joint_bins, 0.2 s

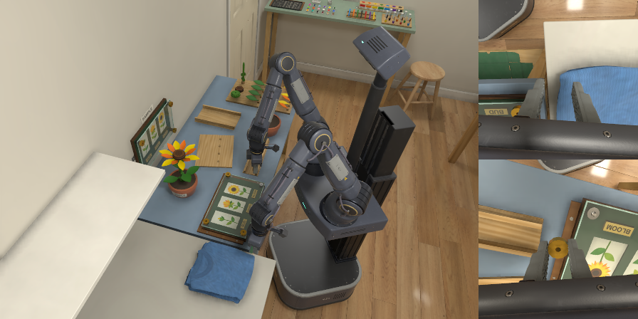R joints 14 27 25 128 -49 43 -118, 345 -178 88, 0 -1 -100, 20 98 -1, 24. L joints -42 47 -63 107 29 47 113, 443 241 108, 0 0 -100, 60 80 0, 35. Torso joints 498. Base. Camera 697 913 1335, -17 -67 -72, -98 22 2

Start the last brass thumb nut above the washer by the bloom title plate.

117 137 140 131 120 133 102 1 128 128 128 128 128 128 128 82 128 128 128 128
